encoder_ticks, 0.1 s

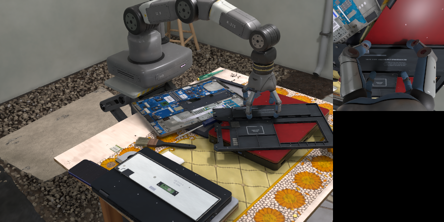R joints 0 65 41 0 73 1, 554 -2 773, 0 0 -100, 100 -2 0, 96, tips 0 -55 123, 56 0 123, 0 55 123, -55 0 123. Torso joints 92. Camera 1120 -898 1410, -64 57 -52, 70 71 -7
2052,2789,2517,2048,2883,2061,96,0,-55,123,56,0,123,0,55,123,-55,0,123,92

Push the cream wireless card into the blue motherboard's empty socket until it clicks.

2052,2788,2512,2048,2890,2061,96,0,-55,123,55,0,123,0,55,123,-55,0,123,92
